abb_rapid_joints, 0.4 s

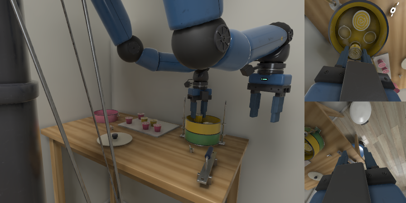R joints -6 12 92 0 -104 6, 509 -170 182, 0 0 -100, 0 -100 0, 50. L joints -10 20 67 0 -87 -93, 547 133 106, 0 0 -100, -97 23 0, 40. Torso joints 845. Base. Camera -47 -449 317, 51 84 -19, 86 -51 2
T_ROB_R: MoveAbsJ [-6.1,12.5,91.8,0.1,-104.3,6.1], vmax, fine, tool0;
T_ROB_R: g_MoveTo 49.8;
T_ROB_L: MoveAbsJ [-10.1,20.0,67.4,0.0,-87.4,-93.1], vmax, fine, tool0;
T_ROB_L: g_MoveTo 40.1;
Set_torso [845.0];
Set_base [0.0,0.0,0.0];

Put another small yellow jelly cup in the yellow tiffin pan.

T_ROB_R: MoveAbsJ [-6.1,12.4,91.8,0.1,-104.4,6.1], vmax, fine, tool0;
T_ROB_L: MoveAbsJ [-10.0,20.7,63.1,0.0,-83.8,-93.1], vmax, fine, tool0;
T_ROB_L: g_MoveTo 38.5;
Set_base [-0.2,0.0,0.0];
